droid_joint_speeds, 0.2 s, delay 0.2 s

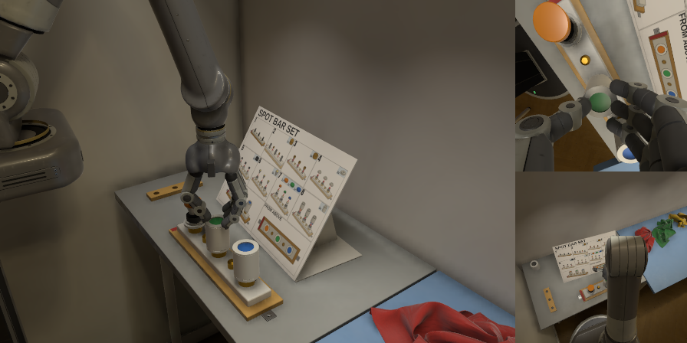R joints 10 28 -13 135 13 22 -17, 406 -136 143, 1 0 -100, 89 -46 1, 26, tips 0 -26 175, 30 20 177, 0 24 176, -30 20 177. Torso joints 868. Camera 76 -922 664, 43 78 -45, 87 -49 -2

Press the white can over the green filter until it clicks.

[-0.18, -0.18, -0.08, 0.02, -0.21, 0.18, 0.04, 0.57, 0.000, -0.034, 0.005, 0.000, 0.025, 0.001, 0.000, 0.032, -0.003, 0.000, 0.030, 0.001, 0.002]
